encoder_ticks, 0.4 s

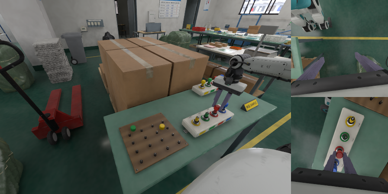R joints 35 101 -49 77 -78 79 -114, 305 -672 101, 0 0 -100, 100 5 0, 28. L joints 141 60 -124 101 -65 97 -144, 417 342 281, 0 0 -100, 0 100 0, 128. Torso joints 351. Base. Camera 141 -50 527, 66 -46 -59, -58 -82 0
2445,3197,1496,2930,1162,2951,752,28,3650,2728,642,3200,1312,3155,408,128,351,0,0,2048

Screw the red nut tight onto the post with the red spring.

2446,3197,1496,2930,1161,2951,689,20,3650,2728,642,3200,1312,3155,408,128,351,0,0,2048
